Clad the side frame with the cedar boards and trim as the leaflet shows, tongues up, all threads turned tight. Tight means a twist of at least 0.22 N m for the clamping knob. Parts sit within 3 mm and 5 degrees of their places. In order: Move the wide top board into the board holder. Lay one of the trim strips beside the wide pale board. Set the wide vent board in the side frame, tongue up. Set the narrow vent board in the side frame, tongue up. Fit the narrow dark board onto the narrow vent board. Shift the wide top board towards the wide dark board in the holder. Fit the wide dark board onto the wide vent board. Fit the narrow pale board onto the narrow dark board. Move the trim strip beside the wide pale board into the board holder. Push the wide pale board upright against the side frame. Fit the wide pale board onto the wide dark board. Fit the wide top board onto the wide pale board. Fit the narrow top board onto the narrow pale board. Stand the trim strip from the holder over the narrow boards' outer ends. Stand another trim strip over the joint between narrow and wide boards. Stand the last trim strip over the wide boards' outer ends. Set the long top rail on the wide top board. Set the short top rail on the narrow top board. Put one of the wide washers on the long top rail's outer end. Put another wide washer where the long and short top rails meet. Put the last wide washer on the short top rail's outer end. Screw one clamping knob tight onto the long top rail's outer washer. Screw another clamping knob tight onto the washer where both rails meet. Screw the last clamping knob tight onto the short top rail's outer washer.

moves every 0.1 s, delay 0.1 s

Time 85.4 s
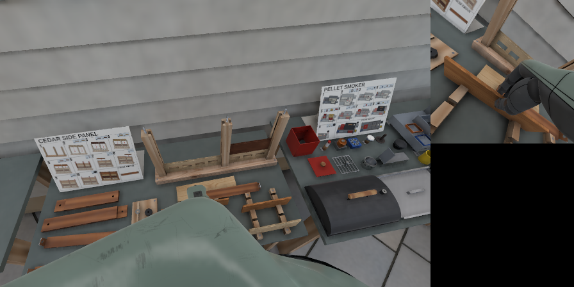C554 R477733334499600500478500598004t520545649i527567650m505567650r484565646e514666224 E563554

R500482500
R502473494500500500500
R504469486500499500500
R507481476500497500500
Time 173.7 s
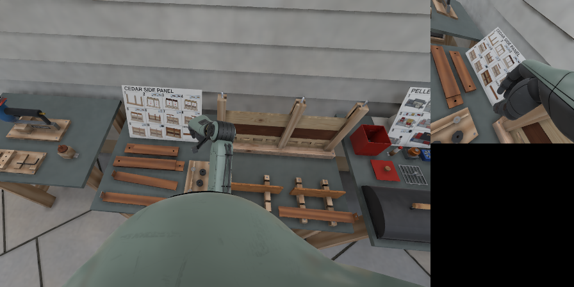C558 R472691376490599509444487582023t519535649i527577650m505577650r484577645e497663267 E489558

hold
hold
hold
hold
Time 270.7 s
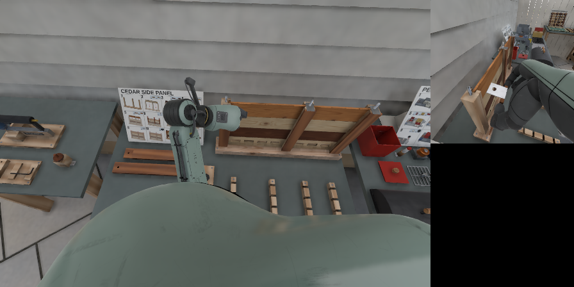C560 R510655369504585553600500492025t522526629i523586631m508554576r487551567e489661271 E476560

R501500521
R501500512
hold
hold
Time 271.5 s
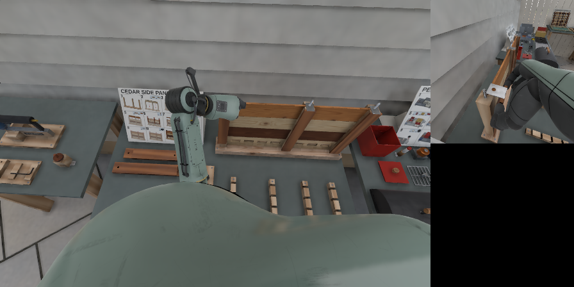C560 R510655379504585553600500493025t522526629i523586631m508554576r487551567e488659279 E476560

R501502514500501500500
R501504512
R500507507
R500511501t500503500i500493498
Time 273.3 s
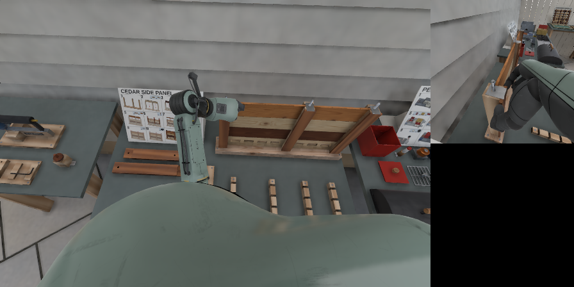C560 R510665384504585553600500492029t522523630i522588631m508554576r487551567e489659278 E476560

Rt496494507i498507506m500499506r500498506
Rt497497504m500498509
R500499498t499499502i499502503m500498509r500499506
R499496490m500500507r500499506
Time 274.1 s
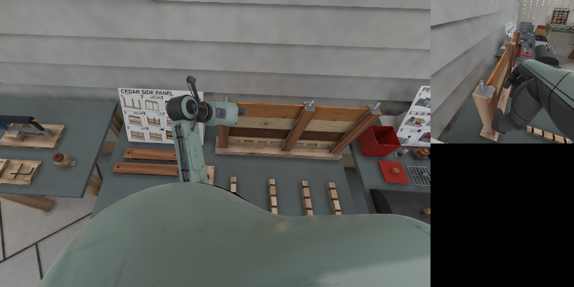C560 R509661377504584554600500492036t520518636i520594637m508552589r487548579e489661273 E476560

hold
hold
hold
hold
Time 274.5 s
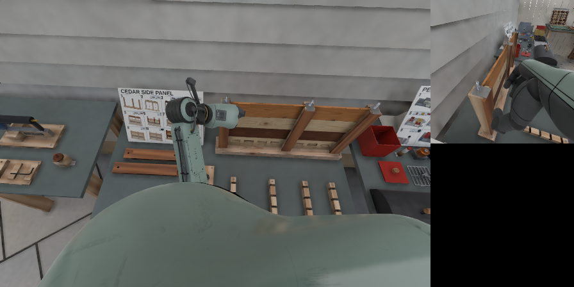C560 R509661374504585553600500492036t520518636i520594637m508552590r487548579e489661271 E476560

hold
R499500500
hold
hold
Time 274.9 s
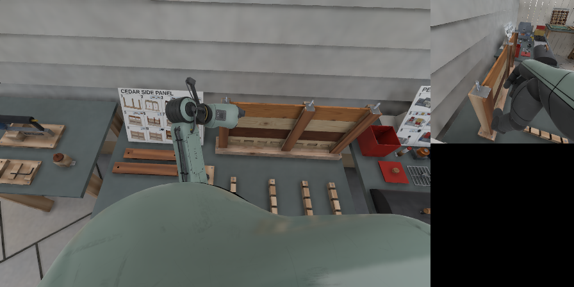C560 R509661375504585553600500492036t520518636i520594637m508552590r487548579e489661271 E476560

hold
Rt501499501i500501502
Rt501494507i499508508
Rt503484512i498519512
Rt499475510i500525508
Rt496478505i501520502
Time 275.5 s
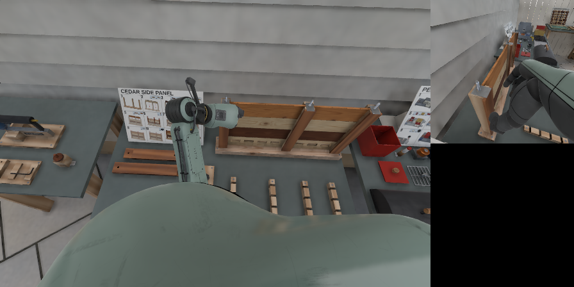C560 R509661375504585553600500492062t522502647i518615649m508552590r487548579e489661271 E476560

Rt499487501
Rt500494499
hold
hold
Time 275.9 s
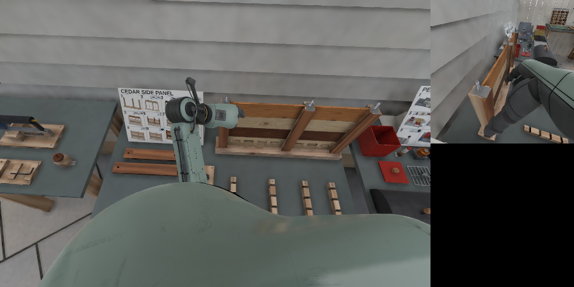C560 R509661375504585553600500492081t520488648i520625648m508552590r487548579e489661271 E476560

hold
hold
R491506496498496500500t500508501i500490502
R480514492496491500500t500511501i500488502
R469521489495485500500t499509501
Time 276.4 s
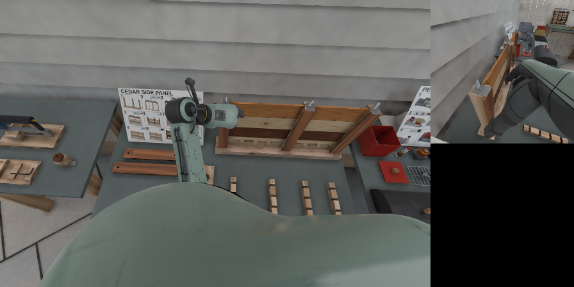C560 R506663373502586552600500496075t520492648i520619649m508552590r487548579e489662268 E476560

R463525489494481499500t499506500i500494500
R459528490493480499500i500498500
R458529492493480499500t500509501i500493501m500500498r500500499
R458529493493479499500t500503500i500498500m500501500r500500501
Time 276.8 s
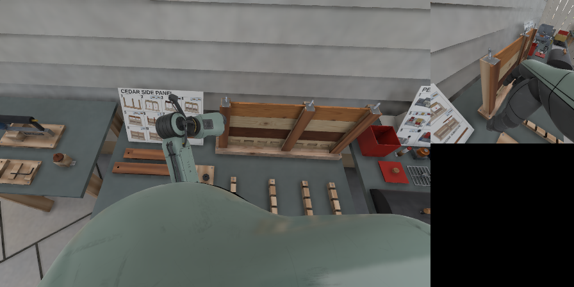C560 R489674369490590542597499524062t519500648i520611650m508552590r487548579e489664260 E476560

R457529493493479498500t500506500i500494500m500500499r500500499
R457528492493479497500t500498499i500502499m500500501r500500501
R457528492494479497500t500498500
R457529492494479497500
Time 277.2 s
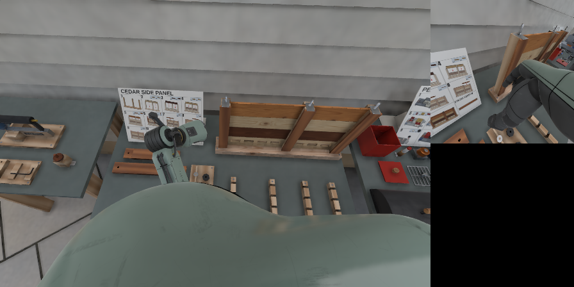C560 R472686365484594530587499549055t519506649i520606650m508553589r487549579e489664256 E476560

R456529492494479496500
R456528493495479496500
R456528493495479496500
R456529492496479495500
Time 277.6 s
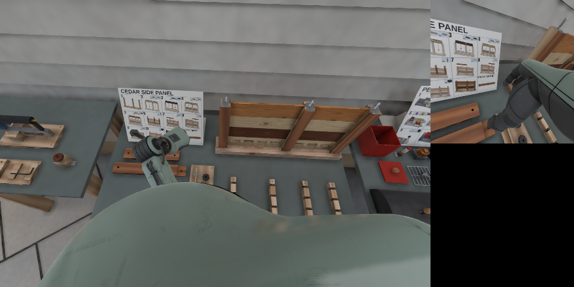C560 R451700361483598514564500577059t519503649i520610650m508553589r487548580e487664255 E476560

R456529492496479495500
R455529492497480495500
R455529493498480494500
R456529492498479494500
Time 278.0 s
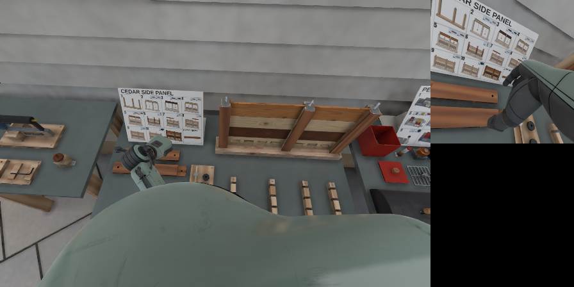C560 R434711357489599505541500591059t519503649i520610650m508553589r487548580e484664257 E476560

R456530492498480494500
R462535493499483495500
R470538495499486496500
R484534497499492498500
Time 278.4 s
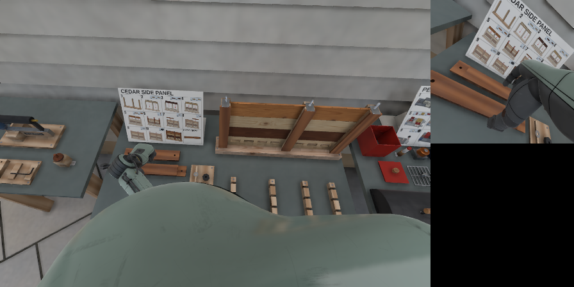C560 R416726354498600501513500599059t519503649i520610650m508553589r487548580e477662261 E476560

R494526500500497500500
R500514501
R501504501
hold
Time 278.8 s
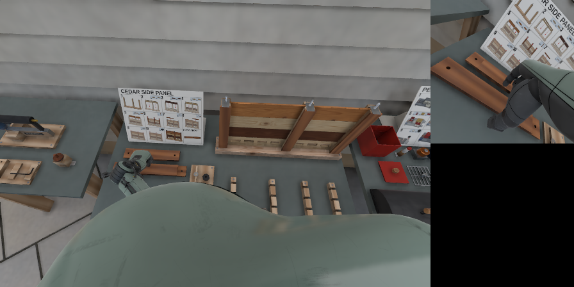C560 R412737353500600500506500600059t519503649i520610650m508553589r487548580e474661264 E476560

R500500500
R500502500
R500510500
R501519501
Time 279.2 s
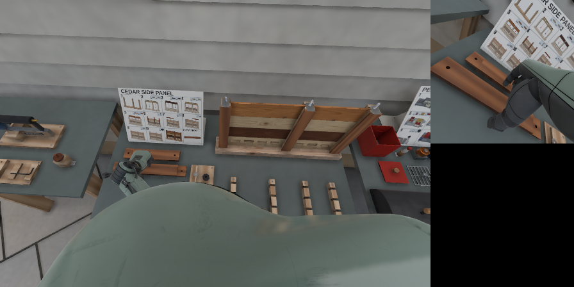C560 R412738353500600500506500600059t519503649i520610650m508553589r487548580e474661264 E476560

R501523501
R501522500
R501513500
hold
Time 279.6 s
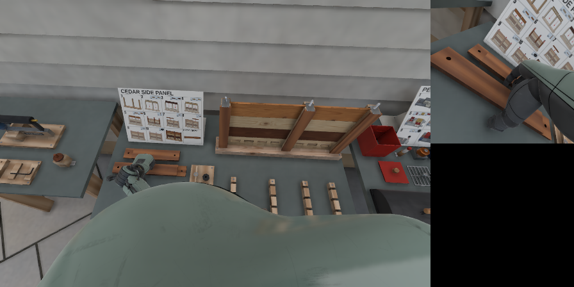C560 R412748353500600499506501600059t519503649i520610650m508553589r487548580e472660266 E476560

R500499500
hold
Rt500501500i500496500
R500500498t500505500i500493500
R500500496t500508500
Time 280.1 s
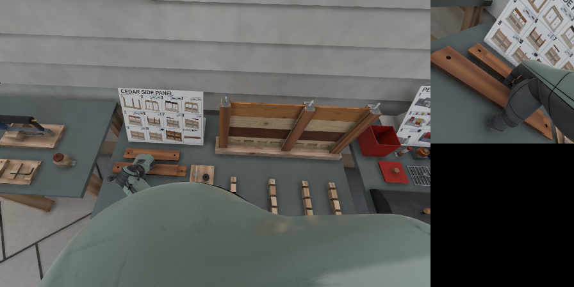C560 R412748353500600500506500600059t519503649i520609650m508553589r487548580e472660266 E476560

R500500496t500501500i500498500
R500500497t500502500i500495500m500500499r500500499
R500500501t500507500i500489500m500500496r500500496
R500500504t501515500i501483500
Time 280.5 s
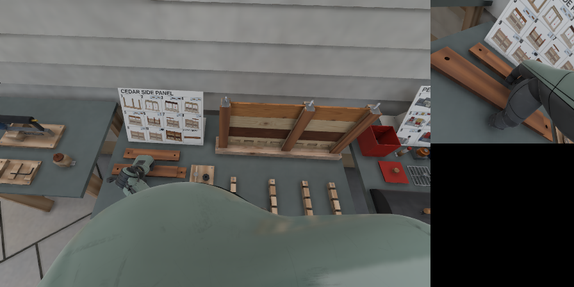C560 R412748352500600500506500600050t519508649i520602650m508553589r487549579e472660265 E476560

R500500506t501514500i501486500m500500496r500500496
R500500506t500499500i500505500m500500504r500500503
Rt499496500i499510500
Rt499496500i499510500m500500504
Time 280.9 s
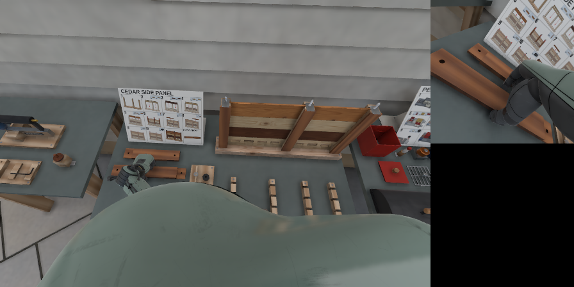C560 R412748354500600500506500600038t520516649i520594650m508552588r487548578e472660267 E476560

Ri500503500
Ri500499500
Rt500503500
R500500500500500501500t500505500i500495500
Ri500495500
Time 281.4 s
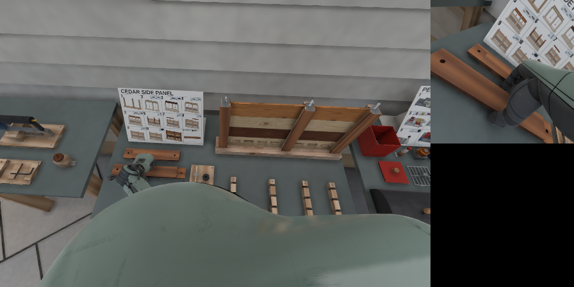C560 R412748354500600500506500600043t519513649i520599650m508553590r487549580e472660267 E476560

Rt500504500i500495500
Rt500499500i500495500
Ri500495500
Ri500499500
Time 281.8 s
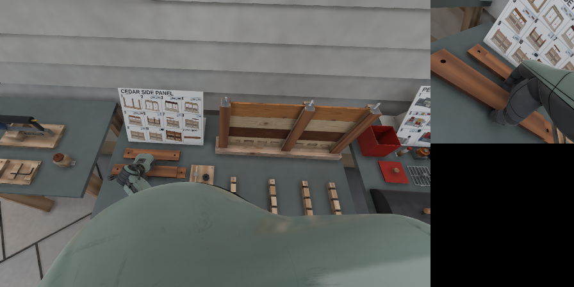C560 R412748354499600500506500600036t519517649i520594650m508553590r487549580e472660267 E476560

Rt501507499i501495499m500500499r500500499
R500500500500500499500t501515498i501489498m500499496r500500496
Rt502520497i502483497
R500499500t501518497m500500496r500500496
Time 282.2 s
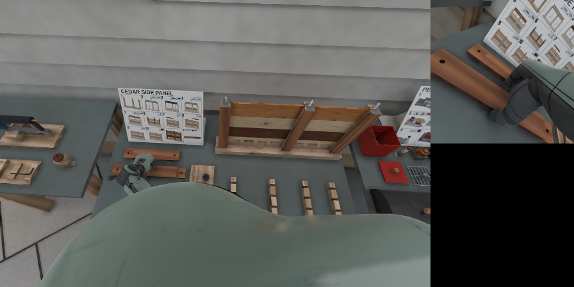C560 R412748354500600500506500600034t520518649i520591650m508552588r487549578e472660267 E476560

Rt501518497i502482497m500500496r500500497
Rm500500496r500500497
R500499500m500500496r500500497
R500495500m500500496r500501497
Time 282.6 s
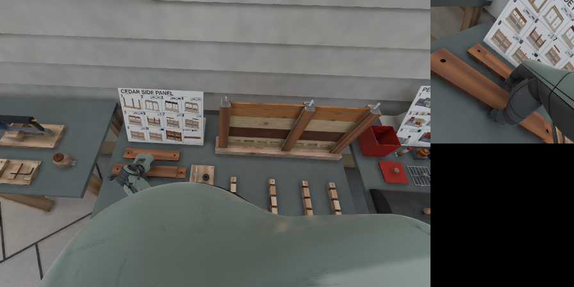C560 R412748354500600500506500600033t520519648i520591650m508552583r487549574e472660267 E476560

R500489500
R501480500m500500497r500501497
R504471501
R514462504i502481497m500501498r500501498
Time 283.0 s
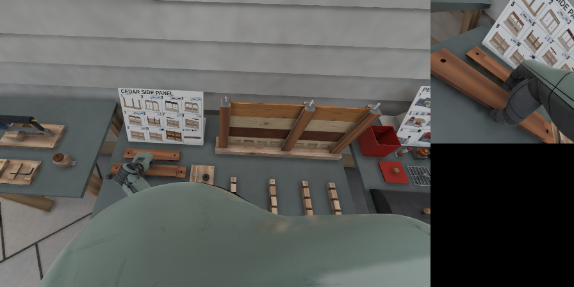C560 R413741354500600500506500600033t520519648i520591650m508552578r487550570e474661264 E476560

R524457506500499500500
R532458508m500502498r500502499
R538461509500498500500
R540463510
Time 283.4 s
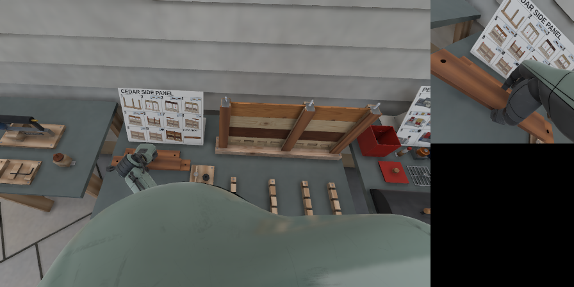C560 R422725356499600500505500600034t520519648i519590650m508553576r487551568e481663260 E476560

R540464510500498499500
R539464511501498499500
R539464510
R539463510500499500500
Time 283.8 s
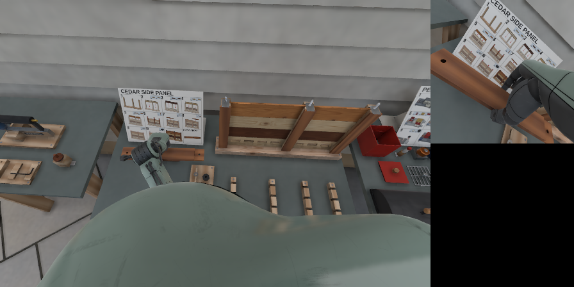C560 R441707361499600501501499600034t520519648i519590650m508554575r487552568e488664256 E476560

R539463509500498500500
R540463509
R540464508
R540464507500500499500
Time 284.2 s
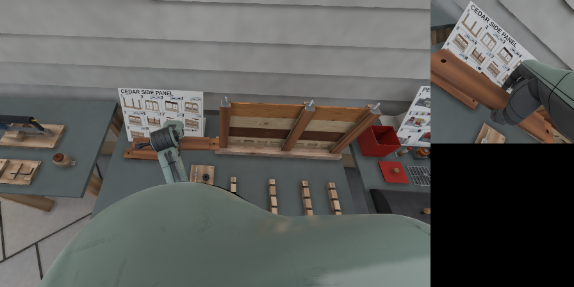C560 R459691365499600501499499600034t520519648i519590650m508554575r487552568e490664258 E476560

R541464507
R541463506
R540463504t500518498
R540462503500501500500
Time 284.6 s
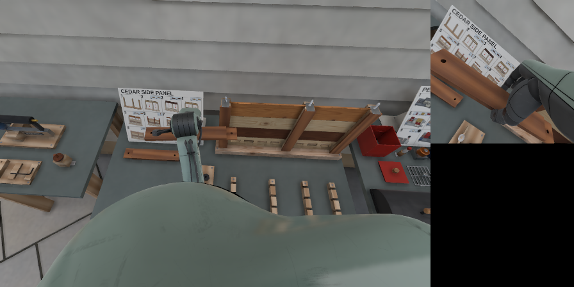C560 R475677367499600502499498600034t520519648i519590650m508554575r487552568e491663262 E476560

R540463502
R540463502500501499500
R541464503500501499500
R542466506500502500500
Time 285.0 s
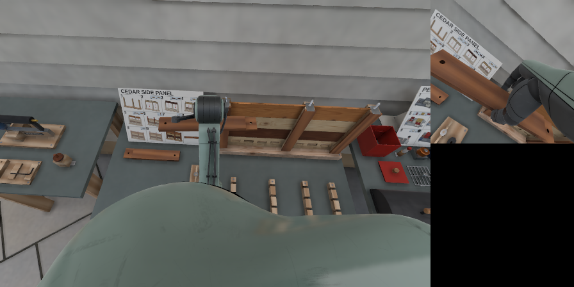C560 R492661368499600502500498600034t519519649i519590650m508554575r487552568e495661272 E476560

R544469509500502500500
R546474513500502499500
R547478517
R547480520499502500500
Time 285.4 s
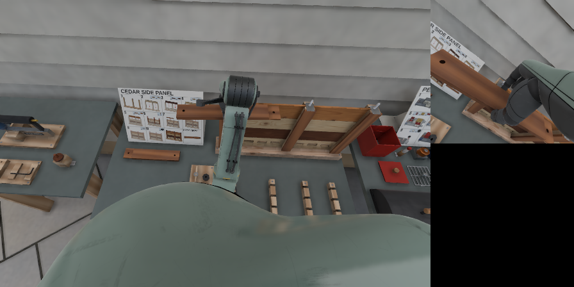C560 R514646372499600503503497600034t519519649i519590650m508554575r487552568e506654288 E476560

R547482521
R547482522499502499500
R546483522499502499500
R542491520499502499500
